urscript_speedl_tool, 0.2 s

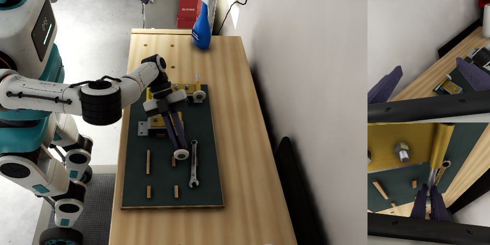R 34 801 592, 36 70 -62, 91 -42 5, 10. L -53 491 983, 80 34 -50, -57 15 -81, 128. Base. Camera 1747, 4 76 65, 100 -5 0

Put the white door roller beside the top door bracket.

speedl(in_tool([0.026, -0.002, -0.020, 0.00, 0.00, 0.00]), a=5) # right
rq_move(255) # right
speedl(in_tool([0.000, 0.000, 0.000, 0.00, 0.00, 0.00]), a=5) # left
rq_move(0) # left
set_base([0.000, 0.000, 0.00])
